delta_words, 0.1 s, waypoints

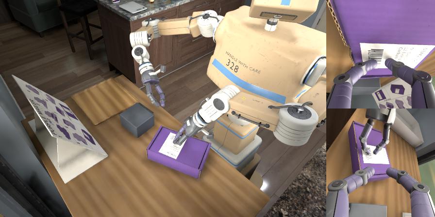R -11 652 681, 35 50 -79, -56 -57 -61, 20, tips 0 -19 146, 0 17 147. L 60 750 574, -51 86 10, -31 -7 -95, 12, tips 0 15 145, 0 -13 145. Base. Camera 830, 0 71 71, 100 -1 0

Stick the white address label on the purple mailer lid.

R up 1 open 1t500500500i500500500 L down 7 near 1 tipright 1 open 1t500500501i500497503 B501500500
